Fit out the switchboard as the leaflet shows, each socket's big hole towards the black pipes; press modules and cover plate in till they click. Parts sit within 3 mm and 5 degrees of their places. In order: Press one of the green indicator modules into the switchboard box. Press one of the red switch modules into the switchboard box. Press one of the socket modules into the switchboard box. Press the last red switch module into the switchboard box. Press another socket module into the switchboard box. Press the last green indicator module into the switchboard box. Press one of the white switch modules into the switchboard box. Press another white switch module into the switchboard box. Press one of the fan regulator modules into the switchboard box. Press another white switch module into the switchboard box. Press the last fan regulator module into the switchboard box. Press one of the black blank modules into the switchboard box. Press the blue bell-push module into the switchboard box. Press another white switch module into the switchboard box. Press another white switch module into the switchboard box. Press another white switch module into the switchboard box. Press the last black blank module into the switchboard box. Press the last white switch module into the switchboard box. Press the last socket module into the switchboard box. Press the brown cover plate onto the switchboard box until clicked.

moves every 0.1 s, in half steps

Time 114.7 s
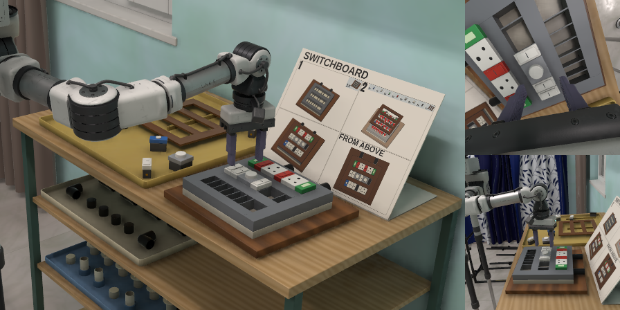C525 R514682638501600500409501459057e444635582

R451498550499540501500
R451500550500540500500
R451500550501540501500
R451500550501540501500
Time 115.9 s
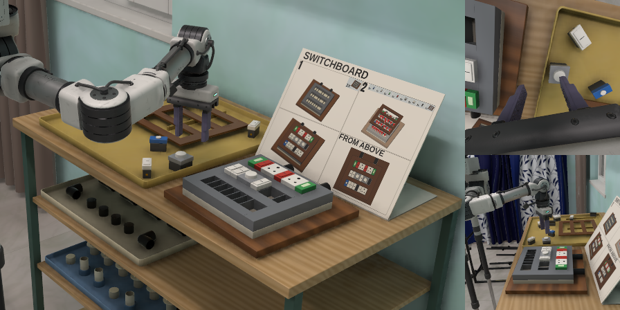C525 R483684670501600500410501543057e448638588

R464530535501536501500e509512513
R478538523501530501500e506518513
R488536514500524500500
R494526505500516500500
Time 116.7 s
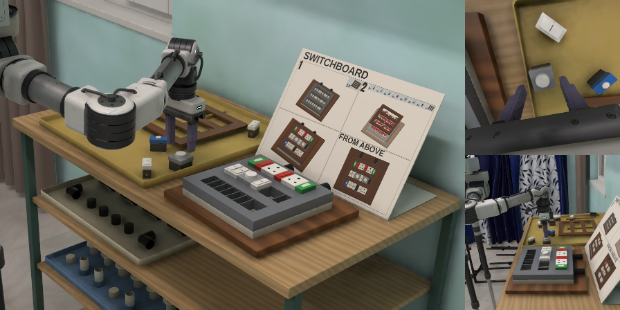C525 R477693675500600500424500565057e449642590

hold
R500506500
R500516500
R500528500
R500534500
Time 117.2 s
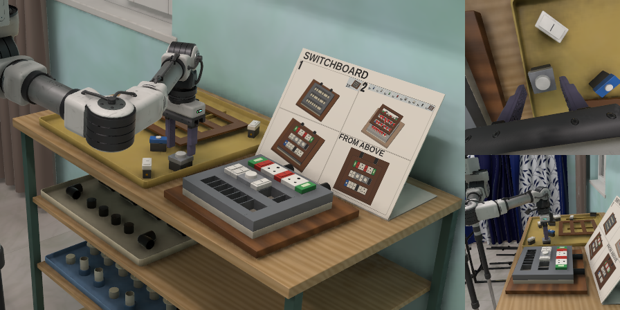C525 R477696675500600500424500565057e449644590

R500530500
R500522500
hold
hold
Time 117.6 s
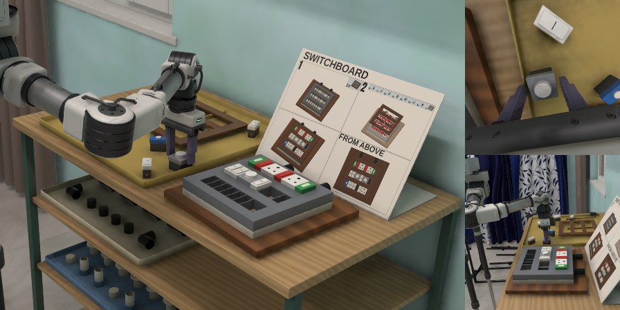C525 R477700675500600500424500565057e449647590

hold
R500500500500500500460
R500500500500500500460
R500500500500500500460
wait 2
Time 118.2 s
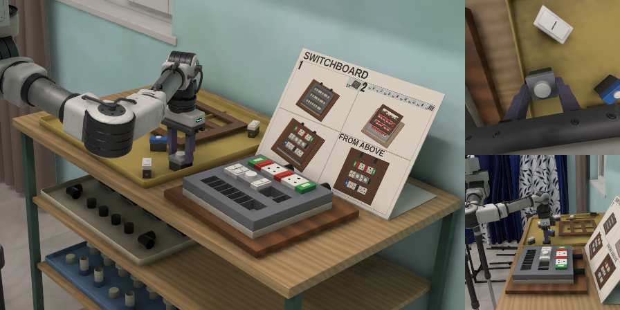C525 R477700675500600500424500565044e449647590

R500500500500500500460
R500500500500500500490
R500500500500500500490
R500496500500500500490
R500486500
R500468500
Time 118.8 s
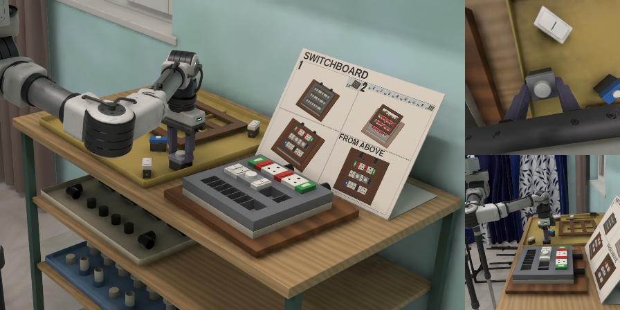C525 R477699675500600500424500565043e449646590

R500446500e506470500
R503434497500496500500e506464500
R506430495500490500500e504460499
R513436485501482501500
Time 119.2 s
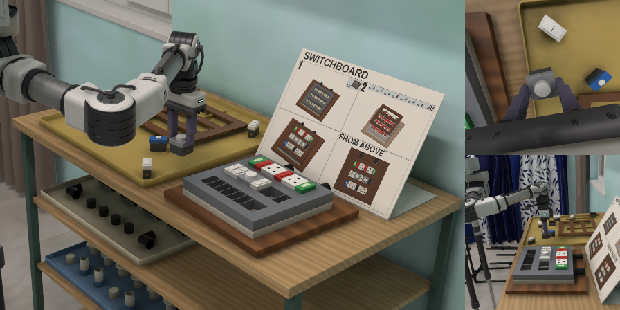C525 R478687675501600500422500563044e450640590

R525448474500474500500
R536462462500468500500
R545472454500464500500
R549482447500462500500
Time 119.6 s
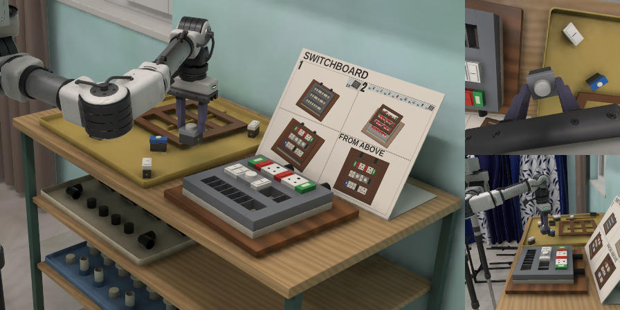C525 R485678668500600500410500544043e448636587

R551492446500462500500
R552498444500462500500
R553500446499462499500
R553500446499462499500
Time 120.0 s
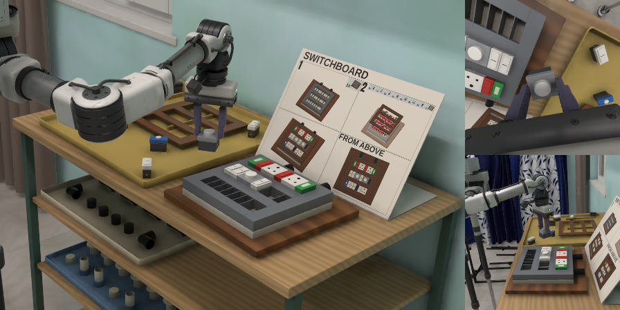C525 R496677656500600500402500517043e445636584

R552500444499462499500
R552500444500462500500
R552500444500462500500
R552500444501462499500
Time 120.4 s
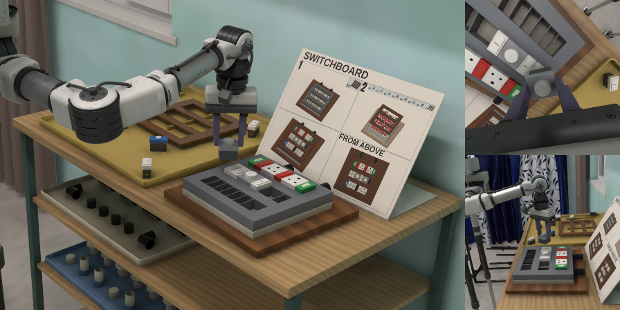C525 R507677645499600500401499490043e444636583

R551502446500462497500
R551502446499462499500
R552502447499462499500
R552502447500464500500
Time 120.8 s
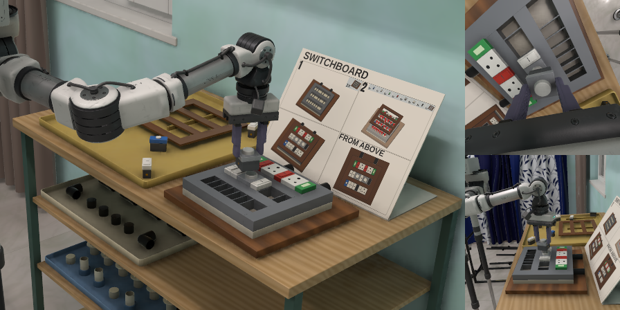C525 R518677633500600500407500463043e445636584

R551504446500464500500
R546506450500466500500
R539510459500470497500
R528512472500478497500
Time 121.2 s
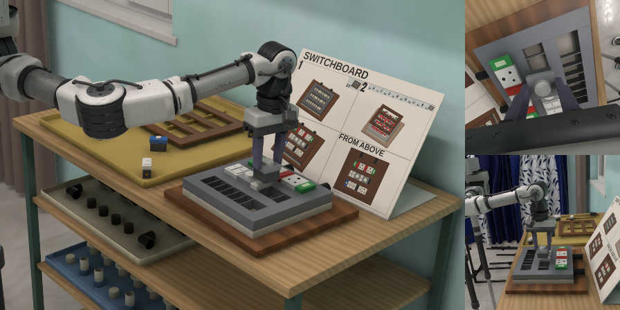C525 R528678623500600500419500442043e447635586

R518512484499486499500
R509508492500492500500
R503504497500496500500
hold
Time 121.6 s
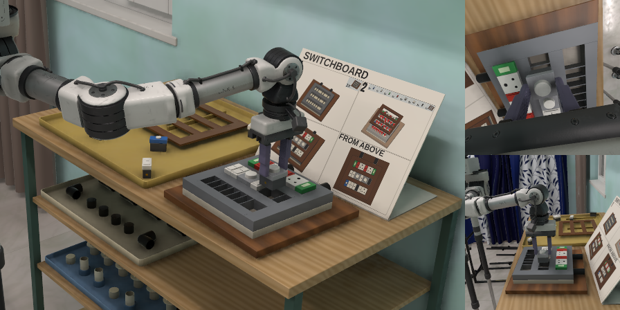C525 R530680620500600500423500436043e448636587

hold
R499502501e496464493
R498508504e498466491
R499514501e499488496
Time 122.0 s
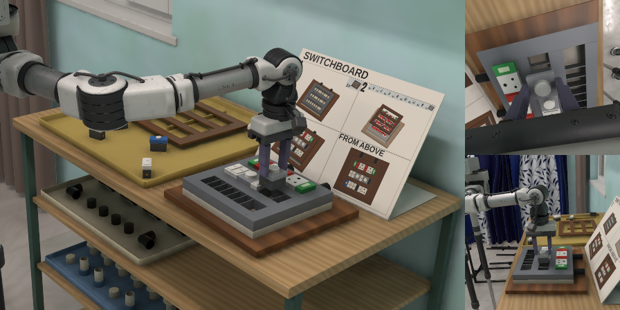C525 R530680620500600500423500436043e447631586

R499524501
R500526500
R500530500
R500532500
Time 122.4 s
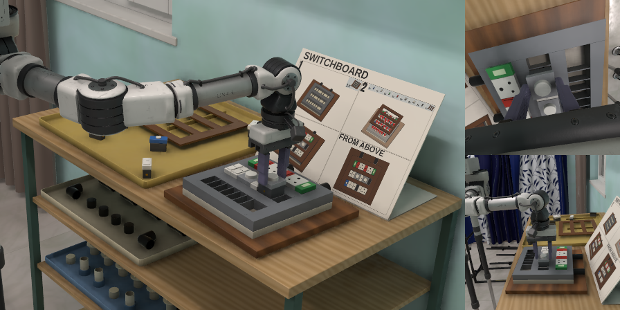C525 R530686621500600500423500436043e447634586

R500536500
R500538503
R500536503
R500534503
